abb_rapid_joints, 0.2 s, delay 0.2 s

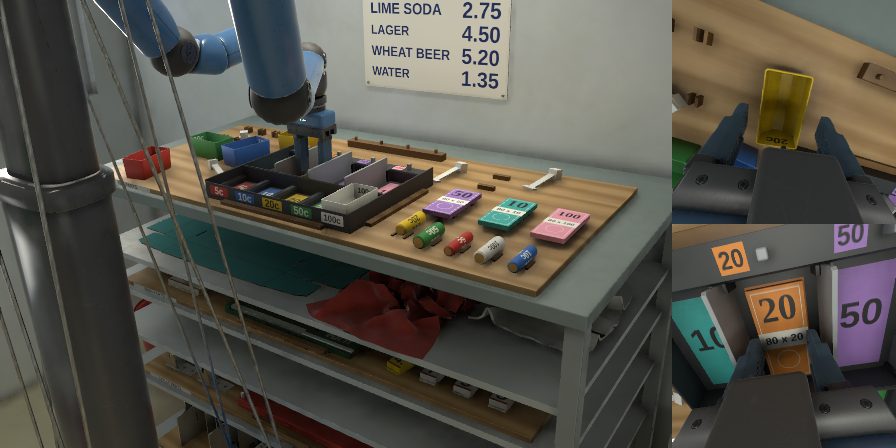R joints -32 21 75 0 -96 32, 489 40 47, 0 0 -100, 0 -100 0, 50. L joints 0 31 66 -1 -88 8, 657 226 94, 17 3 -99, 15 -99 0, 78. Torso joints 797. Base. Camera -600 -883 514, 72 58 -39, 61 -79 -5
T_ROB_R: MoveAbsJ [-31.9,20.7,75.2,0.1,-96.0,31.7], vmax, fine, tool0;
T_ROB_R: g_MoveTo 49.6;
T_ROB_L: MoveAbsJ [0.4,31.2,66.4,-1.5,-87.8,8.1], vmax, fine, tool0;
T_ROB_L: g_MoveTo 78.0;
Set_torso [796.7];
Set_base [0.0,0.0,0.0];

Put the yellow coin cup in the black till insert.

T_ROB_R: MoveAbsJ [-30.6,20.2,85.5,0.1,-105.9,30.5], vmax, fine, tool0;
Set_base [0.1,0.1,0.0];
